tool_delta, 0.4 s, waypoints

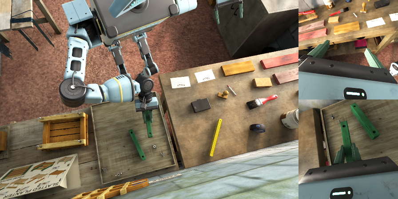R 22 902 199, 11 72 -68, -99 1 -15, 21. L 484 781 765, 26 58 -78, -92 39 -2, 110. Base. Camera 964, 3 94 33, 100 -3 0

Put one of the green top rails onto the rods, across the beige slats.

R544636446500500500479 L500500500 B500500500
